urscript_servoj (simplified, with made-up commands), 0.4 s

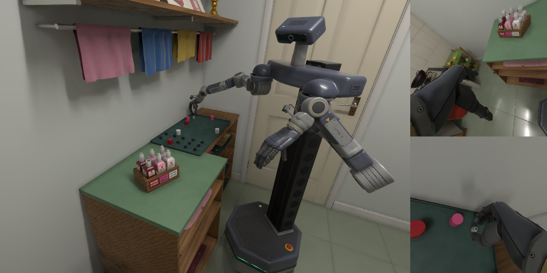R joints 90 84 -115 48 80 -34 36, 338 -781 67, 0 0 -100, 43 -90 0, 25, tips 15 27 124, 24 66 125, 7 67 125, -10 40 66, -22 39 59. L joints 101 62 -55 144 78 -101 28, 293 292 265, 0 0 -100, -100 0 0, 96, tips 15 12 123, 21 -106 124, 4 -106 125, -13 -107 122, -28 -104 102. Torso joints 581. Base. Camera 724 836 678, -27 -85 -45, -96 28 4
right: servoj([1.5697, 1.4589, -2.0112, 0.8296, 1.4033, -0.5967, 0.6260])
right: rq_move(188)
right: set_thumb([0.015, 0.027, 0.124])
right: set_index([0.024, 0.066, 0.125])
right: set_middle([0.007, 0.067, 0.125])
right: set_ring([-0.010, 0.040, 0.066])
right: set_little([-0.022, 0.039, 0.059])
left: servoj([1.7581, 1.0905, -0.9570, 2.5104, 1.3699, -1.7629, 0.4872])
left: rq_move(0)
left: set_thumb([0.015, 0.012, 0.123])
left: set_index([0.021, -0.106, 0.124])
left: set_middle([0.004, -0.106, 0.125])
left: set_ring([-0.013, -0.107, 0.122])
left: set_little([-0.028, -0.104, 0.102])
set_torso([0.581])
set_base([0.000, 0.000, 0.0000])

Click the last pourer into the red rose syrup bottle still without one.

right: servoj([1.5582, 1.4200, -1.9833, 0.7421, 1.4366, -0.5859, 0.5408])
right: rq_move(189)
right: set_ring([-0.010, 0.040, 0.065])
right: set_little([-0.021, 0.039, 0.059])
set_base([0.000, 0.000, -0.0002])
